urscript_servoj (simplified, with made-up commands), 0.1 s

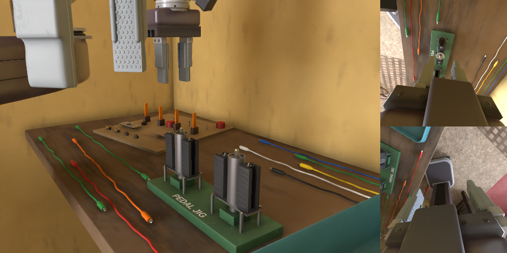R joints -16 -8 35 114 0 40 16, 331 -113 288, 0 0 -100, 0 -100 0, 94. L joints 26 -1 26 137 -1 19 114, 251 284 234, 0 0 -100, 65 76 0, 38. Torso joints 831. Base. Camera 470 -338 304, -28 93 -25, 96 29 -1
right: servoj([-0.2726, -0.1336, 0.6033, 1.9817, -0.0009, 0.6913, 0.2731])
right: rq_move(0)
left: servoj([0.4581, -0.0231, 0.4526, 2.3891, -0.0132, 0.3249, 1.9907])
left: rq_move(153)
set_torso([0.831])
set_base([0.000, 0.000, 0.0000])

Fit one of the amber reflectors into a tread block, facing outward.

right: servoj([-0.2743, -0.1329, 0.6026, 1.9805, -0.0015, 0.6927, 0.2754])
left: servoj([0.6029, 0.0268, 0.4293, 2.3167, -0.0088, 0.3723, 1.7322])
left: rq_move(188)
set_base([0.000, 0.000, -0.0004])
